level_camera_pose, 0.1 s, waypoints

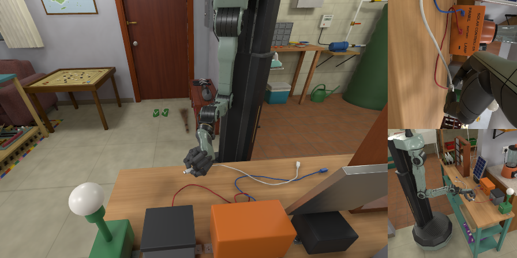R -27 503 477, -70 56 -45, 48 -10 -87, 4, tips 22 38 128, 24 70 131, 8 53 78, -13 51 69. Base. Camera 557, -1 55 84, 100 1 0
R493626369430556455548490413004t500500500i500500500m500500500r500500500 B500500500

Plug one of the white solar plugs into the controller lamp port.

R497624364438556445561491422000t501505498i501495497m500500499r500501499
